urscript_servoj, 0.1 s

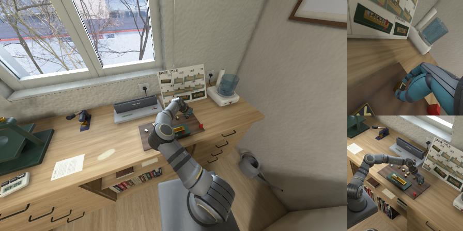R joints -40 72 -68 78 37 47 53, 596 -85 35, 0 0 -100, 36 -93 -1, 12, tips 13 22 104, 13 56 106, 5 36 62. Torso joints 571. Camera 19 143 683, 68 -14 -72, -20 -98 0
servoj([-0.6982, 1.2555, -1.1837, 1.3688, 0.6447, 0.8159, 0.9253])
rq_move(218)
set_thumb([0.013, 0.022, 0.104])
set_index([0.013, 0.056, 0.106])
set_middle([0.005, 0.036, 0.062])
set_torso([0.571])

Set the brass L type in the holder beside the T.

rq_move(234)
set_thumb([0.013, 0.025, 0.104])
set_index([0.013, 0.050, 0.106])
set_middle([0.005, 0.037, 0.062])
